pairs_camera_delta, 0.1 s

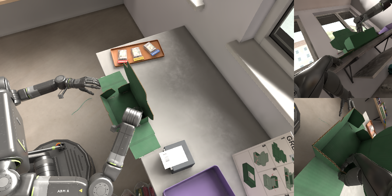R -41 136 1105, 37 58 72, -35 -63 69, 38, tips 20 44 123, 22 56 122, 3 138 115, -16 133 108, -28 100 105. L -324 -48 1320, 83 38 40, -53 34 77, 96, tips 15 13 123, 21 -106 124, 4 -106 125, -13 -107 122, -28 -104 102. Base. Camera 1817, 1 -50 -87

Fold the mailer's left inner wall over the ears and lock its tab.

R: position x=+0 y=+8 z=+10 rotation rx=-2.2 ry=+0.1 rz=+0.1 grip=-15 thumb thumb_x=+3 thumb_y=+21 thumb_z=-10 index index_x=-1 index_y=-11 index_z=-5 middle middle_x=+2 middle_y=-2 middle_z=+1 ring ring_x=+0 ring_y=+0 ring_z=+0 little little_x=+0 little_y=+0 little_z=+0 | L: position x=+15 y=-10 z=-15 rotation rx=-0.4 ry=+1.0 rz=-2.6 thumb thumb_x=+0 thumb_y=+0 thumb_z=+0 index index_x=+0 index_y=+0 index_z=+0 middle middle_x=-1 middle_y=+1 middle_z=+1 little little_x=+0 little_y=+0 little_z=+1 | base forward=+0 left=+0 turn_left=+0.0
